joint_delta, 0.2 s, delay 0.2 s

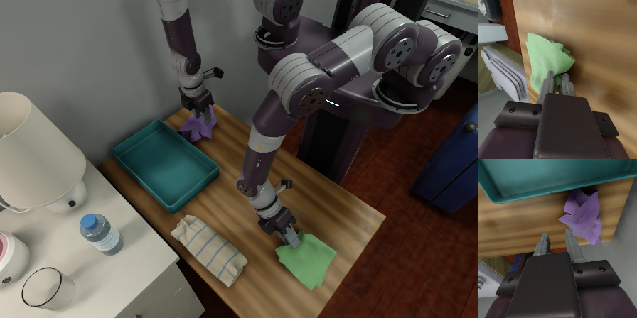R joints 17 42 10 129 -23 5 5, 306 -272 130, -11 0 -99, 1 -100 0, 33. L joints -23 64 31 73 -51 45 67, 405 173 25, -5 62 -78, -9 -78 -62, 18. Torso joints 814. Base. Camera 706 275 790, -43 -42 -80, -68 73 -2

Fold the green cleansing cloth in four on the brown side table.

L504418511567533435468503 B500500500
